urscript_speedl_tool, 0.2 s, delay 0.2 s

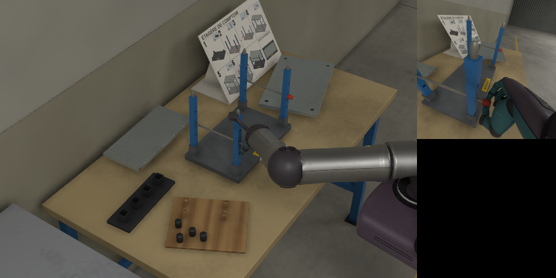R 120 1414 1673, -37 89 26, 57 0 82, 3, tips 17 33 106, 18 59 108, 6 43 65, -10 41 58, -20 38 54. Base. Camera 1564, 0 63 77, 100 0 0

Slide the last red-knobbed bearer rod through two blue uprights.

speedl(in_tool([0.018, -0.001, 0.010, 0.00, 0.00, 0.00]), a=5)
rq_move(255)
set_thumb([0.000, 0.000, 0.000])
set_index([0.000, 0.000, 0.000])
set_middle([0.000, 0.000, 0.000])
set_ring([0.000, 0.000, 0.000])
set_little([0.000, 0.000, 0.000])
set_base([0.000, 0.000, 0.00])
